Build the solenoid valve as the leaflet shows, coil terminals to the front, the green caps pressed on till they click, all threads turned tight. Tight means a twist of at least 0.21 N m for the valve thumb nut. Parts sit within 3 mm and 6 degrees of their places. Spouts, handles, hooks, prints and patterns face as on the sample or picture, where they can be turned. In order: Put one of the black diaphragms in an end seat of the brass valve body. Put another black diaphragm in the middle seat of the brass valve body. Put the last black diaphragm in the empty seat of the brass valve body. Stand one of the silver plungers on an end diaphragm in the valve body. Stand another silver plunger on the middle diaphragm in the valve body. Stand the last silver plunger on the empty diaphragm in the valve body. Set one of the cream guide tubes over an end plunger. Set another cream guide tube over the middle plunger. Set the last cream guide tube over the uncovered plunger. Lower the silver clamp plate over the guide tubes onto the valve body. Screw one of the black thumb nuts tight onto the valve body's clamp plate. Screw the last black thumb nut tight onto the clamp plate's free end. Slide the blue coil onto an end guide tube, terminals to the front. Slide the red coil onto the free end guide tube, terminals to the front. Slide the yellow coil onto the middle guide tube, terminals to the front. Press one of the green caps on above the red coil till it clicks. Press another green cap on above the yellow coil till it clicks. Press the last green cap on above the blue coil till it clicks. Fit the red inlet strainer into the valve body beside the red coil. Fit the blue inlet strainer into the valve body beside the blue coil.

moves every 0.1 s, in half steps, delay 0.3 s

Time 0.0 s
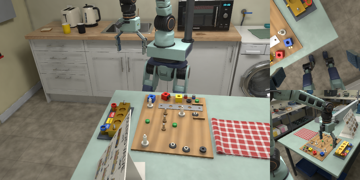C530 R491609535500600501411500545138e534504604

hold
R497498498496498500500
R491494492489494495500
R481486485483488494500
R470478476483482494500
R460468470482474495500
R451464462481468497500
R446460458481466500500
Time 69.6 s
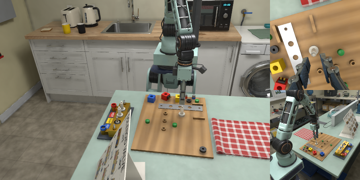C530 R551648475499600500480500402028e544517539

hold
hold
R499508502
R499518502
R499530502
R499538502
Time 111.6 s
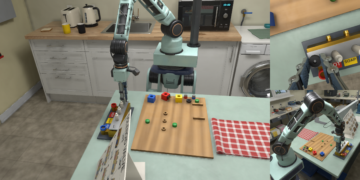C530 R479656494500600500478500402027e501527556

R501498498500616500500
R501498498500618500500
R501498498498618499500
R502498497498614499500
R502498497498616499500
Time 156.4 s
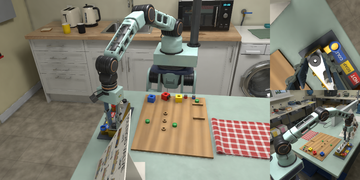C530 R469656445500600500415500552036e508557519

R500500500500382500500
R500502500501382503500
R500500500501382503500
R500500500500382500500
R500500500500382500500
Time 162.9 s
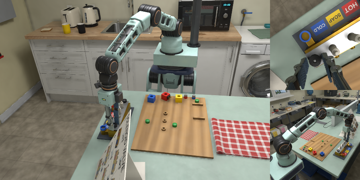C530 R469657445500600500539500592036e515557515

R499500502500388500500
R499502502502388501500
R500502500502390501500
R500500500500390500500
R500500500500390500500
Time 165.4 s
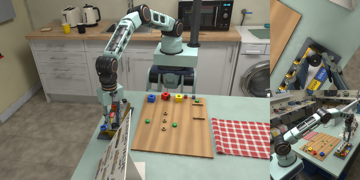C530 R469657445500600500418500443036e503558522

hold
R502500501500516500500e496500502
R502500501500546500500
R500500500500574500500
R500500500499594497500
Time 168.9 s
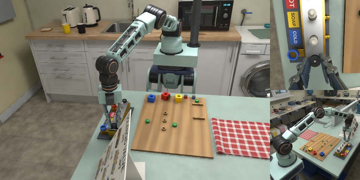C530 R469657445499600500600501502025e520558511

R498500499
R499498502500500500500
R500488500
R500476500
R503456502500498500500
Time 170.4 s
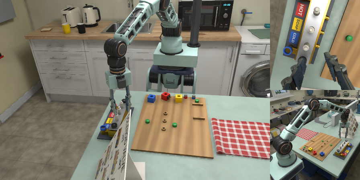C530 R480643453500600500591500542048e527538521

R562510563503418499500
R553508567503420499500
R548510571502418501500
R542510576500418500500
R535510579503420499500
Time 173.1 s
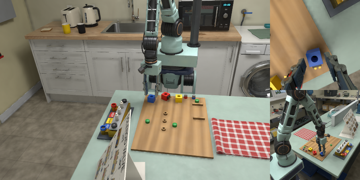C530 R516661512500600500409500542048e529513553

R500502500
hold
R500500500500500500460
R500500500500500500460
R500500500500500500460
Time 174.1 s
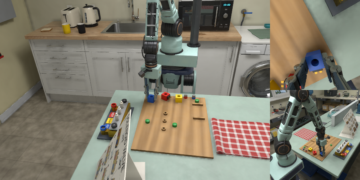C530 R516665512500600500409500542035e528515549

R500490500500498500500
R499478497500496500500
R494468487500490500500
R490464475500482500500
R485466460500470500500
R479470444500458500500
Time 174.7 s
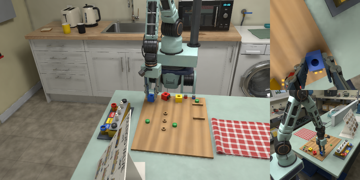C530 R516663511500600500409500541035e528514551

R475472432500450500500
R469472421500442500500
R462466414500434500500
R456466413500430500500
R448462415499426502500e448534481
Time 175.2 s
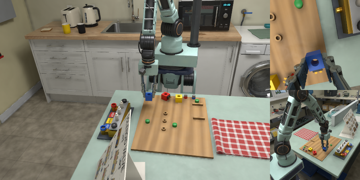C530 R511654499500600500401500511035e526514552

R439464421499426502500e446538485
R430464432497426501500e449540484
R424464437498428499500
R423466446499434502500
R426470453499438502500
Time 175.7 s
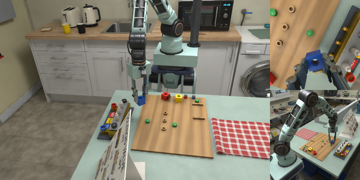C530 R498645476500600501415500447035e513523546

R436476459499444502500
R444482465499454502500
R458500473499464502500
R470516481497474501500
R483524489499486502500
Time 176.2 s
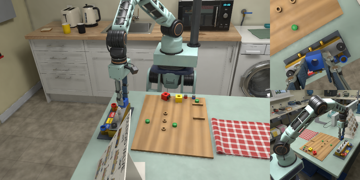C530 R479636462500600501460501408035e502535541

R493522496499494502500
R499514497
hold
hold
hold
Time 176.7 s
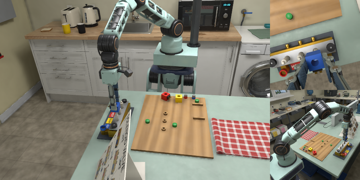C530 R472640458500600500480500402035e498543538

hold
R501506498
R502512497500502500500
R502516497
R501516498
R500520500
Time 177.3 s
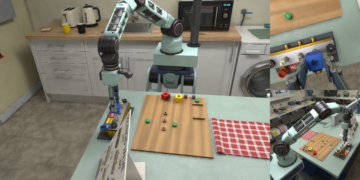C530 R472641457500600500480500402035e498543537

R500526500
R500530500
R500530500
R500524500
R500520500
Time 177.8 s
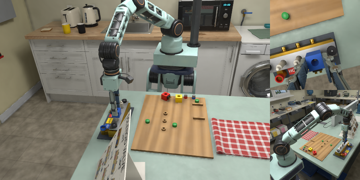C530 R472646457500600500480500402035e497545536

R500514500
R500512500
hold
hold
R500502500500500500510
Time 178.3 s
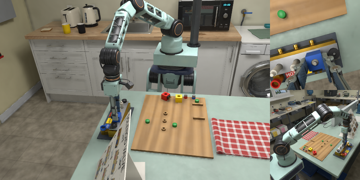C530 R472653457500600500480500402035e496548535

R500502500500500500509
hold
hold
R500498500
R500488500
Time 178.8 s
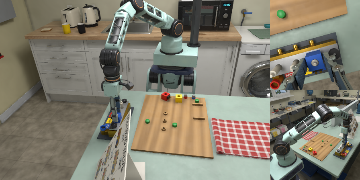C530 R472654457500600500480500402044e496548534

R502474501
R504458505500502500500
R511450512500504500504
R531458529500508500500
R553474548501512498500
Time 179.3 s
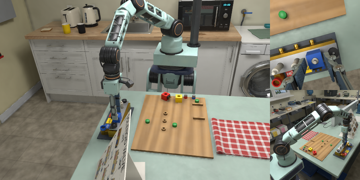C530 R472650457500600500480500402044e496547535

R572492565501518498500e527436548
R586508578500522500500e534434550
R593516585500524500500
R597516590501524498500
R595516589501524498500
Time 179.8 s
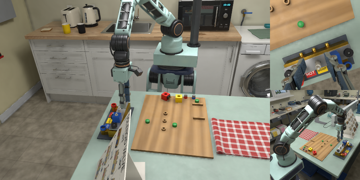C530 R485643469500600500468499405048e502533544

R596518587501524498500
R598518588504524498500
R595516586504522498500
R593518585501522498500
R589520580501522498500
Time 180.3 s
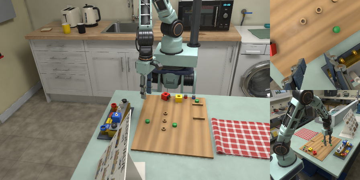C530 R511647493499600499447499415048e517516556

R572526565501518498500
R553532548502514497500
R529532528502508497500
R514526511
R505516503
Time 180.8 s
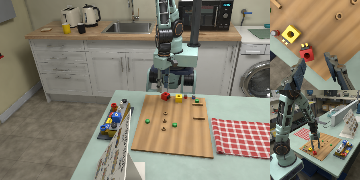C530 R534653513499600499432499427048e533509562

hold
hold
hold
R501508498
R501518498
R499526497
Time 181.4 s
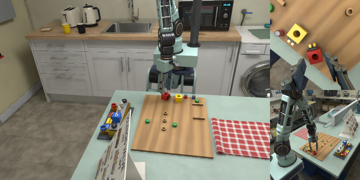C530 R537657516500600500430500428048e532510559

R498530499
R500526500
R500518500
R500508500
hold
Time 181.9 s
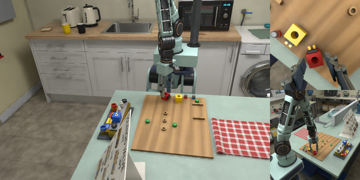C530 R536662516500600500430501428048e531512553

hold
R500500500500500500460
R500500500500500500460
R500500500500500500460
R500500500500500500460
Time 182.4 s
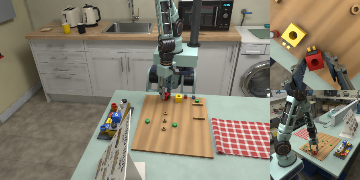C530 R537665516500600500430500428048e531514551

hold
hold
hold
hold
R500488500
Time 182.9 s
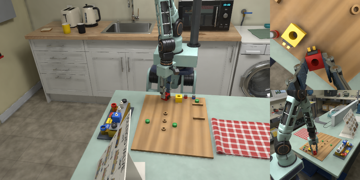C530 R537665516500600500430500428035e531514550

R498478499500502500500
R490470496500510500500
R482468491500520500500
R475472484500532500500
R467478481500544500500
R455478474500554500500
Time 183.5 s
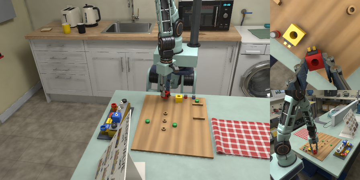C530 R536661515500600500428500430035e531512555

R447476471500562500500
R442476468500572500500
R439474466500576500500
R436472462499578502500
R436472462499580502500
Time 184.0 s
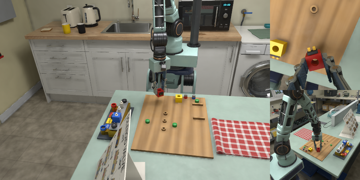C530 R525654509500600500405500467035e531510558

R438474463498580499500
R435474464498580499500e484510488
R434472463499580502500e485510486
R435474464499578502500
R436472462500580500500
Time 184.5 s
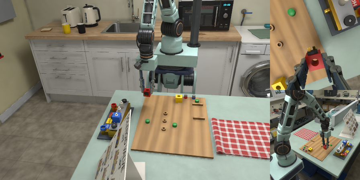C530 R510648501500600501406500533035e529512556

R435474464500580500500
R439474466499574502500
R447478468497566501500
R455482474497558501500
R460488477500550500500
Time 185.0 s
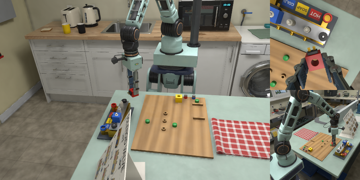C530 R491640489501600501461500592035e525516550

R467498481500540500500
R476512485500530500500
R485520493499518502500
R495522497
hold
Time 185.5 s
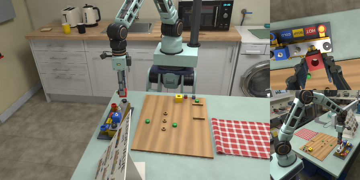C530 R479636483500600500508500600035e522520544

R500504500500500500500
hold
hold
R499506502
R499512502
R499516502
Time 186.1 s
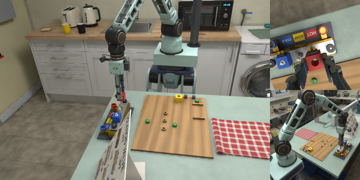C530 R477640481500600500520500598035e521522541

R500516500
R500520500
R500526500
R500530500
R500530500
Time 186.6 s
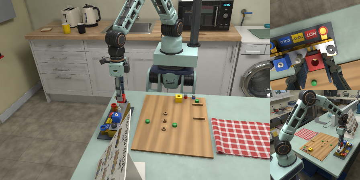C530 R476644482500600500520500598035e520523540

R500524500
R500518500
R500514500
R500512500
hold
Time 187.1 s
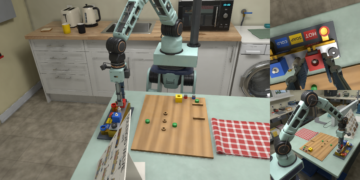C530 R476651482500600500519500598035e519526538

hold
hold
R500500500500500500510
R500500500500500500509
hold
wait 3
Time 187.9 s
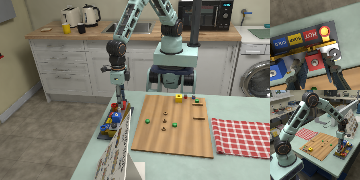C530 R476653482500600500519500598035e518527537

hold
hold
R500496500
R500486500
R502472501
R507458504
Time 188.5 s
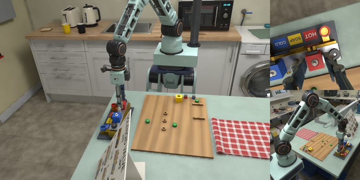C530 R477653482500600500519500598044e518527537

R524458511500500500511
R549470517
R570484523
R586498529
R595508534501498498500
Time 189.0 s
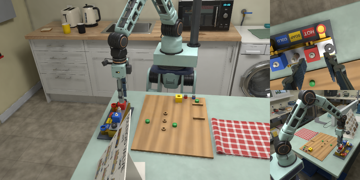C530 R479646483500600500519500598046e521523541

R598512536
R596512535
R595512534
R597512533501498498500
R597512533
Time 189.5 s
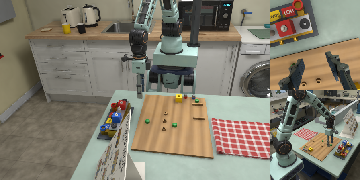C530 R501645491500600500519501598055e533514548

R595510534
R595510534
R595512534501498498500
R595516534
R588522530
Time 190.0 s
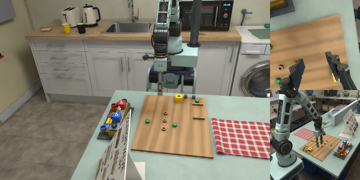C530 R530648501500600500518500598055e544509554

R570528523
R547530516
R525528509
R510518504
R502508501
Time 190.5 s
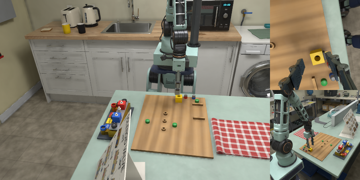C530 R552654509500600500517500599055e552508556

R499502502500498500500
hold
hold
R498506499
R498514499
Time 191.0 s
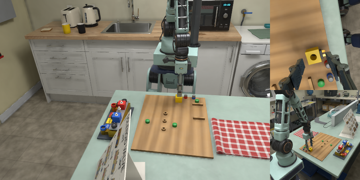C530 R554657510500600500516500599055e553509552

R497522501
R497524501
R499520502
R500514500
R500508500
